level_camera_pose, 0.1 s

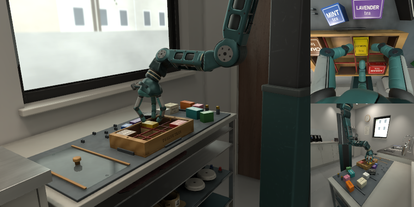R -32 300 1056, -1 100 1, 94 1 34, 52, tips 0 -34 152, 30 17 152, -29 17 152. Base. Camera 381, -1 22 97, 100 6 0
R492575514499600501594501534052t500500500i500500500m500500500 B500500500

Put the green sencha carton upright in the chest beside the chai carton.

R498573517499600501594500534047t500501500i499500500m500500501
